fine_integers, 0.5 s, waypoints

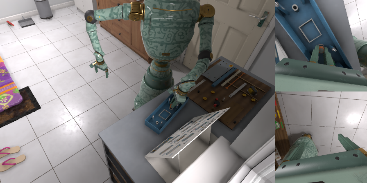R 103 -523 682, 0 0 -100, -56 -83 0, 110. L 570 12 853, 3 -26 -96, -100 -9 0, 16. Base. Camera 1336 -243 1798, -68 2 -73, 0 100 3
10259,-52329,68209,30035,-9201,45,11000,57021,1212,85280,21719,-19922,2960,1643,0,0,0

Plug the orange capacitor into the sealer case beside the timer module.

10246,-52309,68220,30034,-9201,49,11000,57023,1161,84154,21722,-19910,2960,0,1,-2,1
